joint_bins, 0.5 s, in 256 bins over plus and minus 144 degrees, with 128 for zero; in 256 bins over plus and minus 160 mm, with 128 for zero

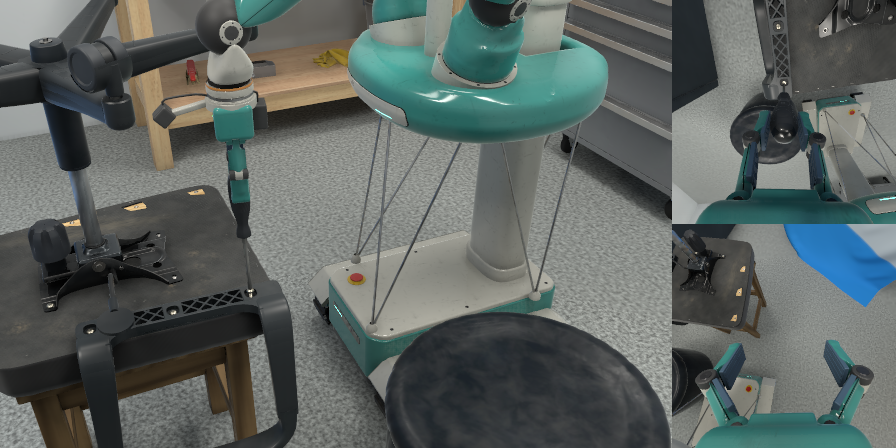R joints 19 2 137 104 5 40, 457 -299 908, 65 12 -75, 19 -98 1, 96. L joints 13 48 71 -23 59 168, 586 339 797, 1 0 -100, -20 -98 0, 34. Torso joints 463. Camera 794 1208 1284, -32 -78 -53, -92 39 -1

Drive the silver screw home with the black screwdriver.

128 128 128 128 128 128 255 129 131 128 127 124 129 74 128
